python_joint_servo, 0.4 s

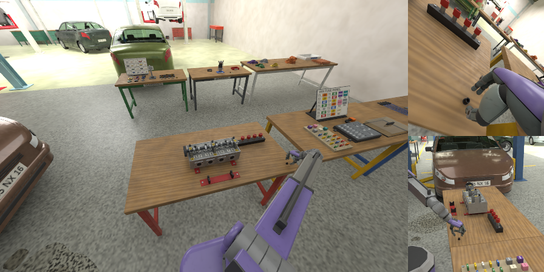R joints 62 77 297 35 -58 -67, 523 -670 44, 1 0 -100, 99 -15 1, 36, tips 15 22 122, 24 73 123, 6 73 123, -8 31 78, -18 32 70. Torso joints 697. Base. Camera 37 148 905, 72 -18 -67, -25 -97 0
arm.servo_j([1.077, 1.346, 0.297, 0.613, -1.009, -1.171])
arm.gripper.move(0.036)
arm.move_thumb(0.015, 0.022, 0.122)
arm.move_index(0.024, 0.073, 0.123)
arm.move_middle(0.006, 0.073, 0.123)
arm.move_ring(-0.008, 0.031, 0.078)
arm.move_little(-0.018, 0.032, 0.070)
torso.move(0.697)
base.move(0.000, 0.000, 0.000)

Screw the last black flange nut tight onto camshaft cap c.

arm.servo_j([1.074, 1.346, 0.296, 0.610, -1.006, -1.168])
